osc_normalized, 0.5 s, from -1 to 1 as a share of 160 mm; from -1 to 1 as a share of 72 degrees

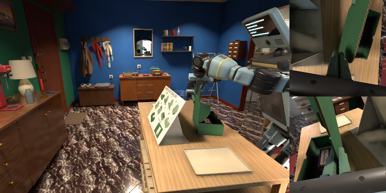R 547 -71 986, 1 93 -37, 100 -1 0, 7. L 582 114 1101, 0 -29 -96, -100 0 0, 2. Base. Camera 786 1101 1351, 12 -95 -28, -99 -12 -1

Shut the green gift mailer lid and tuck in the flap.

[0.000, 0.000, 0.000, 0.000, 0.000, 0.000, 1.00, -0.023, -0.435, 0.062, 0.173, 0.002, -0.004, 1.00, 0.000, 0.000, 0.000]
